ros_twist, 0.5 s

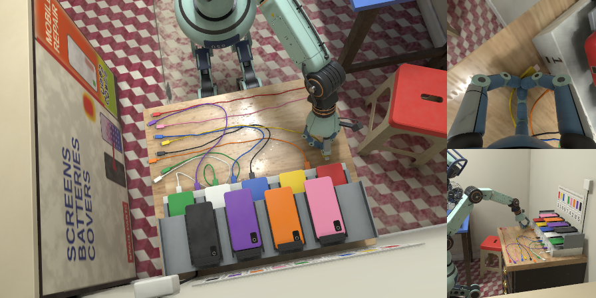R 610 220 17, 43 4 -90, 40 -90 15, 1, tips 0 -9 132, 7 4 129, -7 5 132. Base. Camera 867 -41 1054, -28 -2 -96, 17 98 -7

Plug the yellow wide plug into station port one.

twist: {linear: {x: 0.019, y: -0.004, z: -0.004}, angular: {x: 0.01, y: -0.01, z: -0.08}}
gripper: {position: 0.000}
thumb: {thumb_x: 0.000, thumb_y: 0.000, thumb_z: 0.000}
index: {index_x: 0.000, index_y: 0.000, index_z: 0.000}
middle: {middle_x: 0.000, middle_y: 0.000, middle_z: 0.000}
cmd_vel: {linear: {x: 0.000, y: 0.000}, angular: {z: 0.000}}
